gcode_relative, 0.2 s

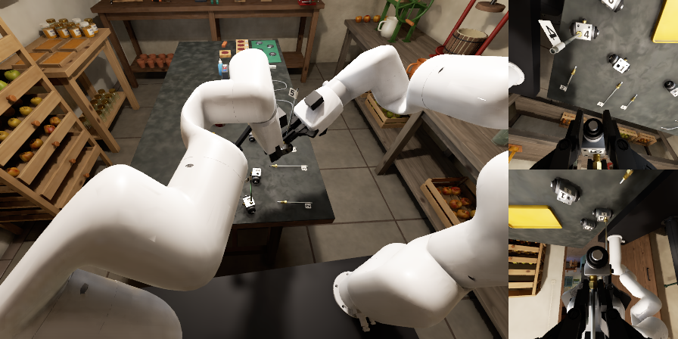R 425 -171 248, -26 79 -56, -95 -32 -1, 10. L 400 -116 213, 8 -24 -97, 94 34 -1, 26. Camera -26 -10 661, 63 -8 -77, -13 -99 0

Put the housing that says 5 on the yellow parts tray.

T1 G91 G1 X-3.8 Y-0.4 Z0.3 A-0.5 B0.8 C-20.1 S0.0
T2 G91 G1 X-0.2 Y-0.4 Z-0.2 A0.0 B0.0 C0.0 S0.0
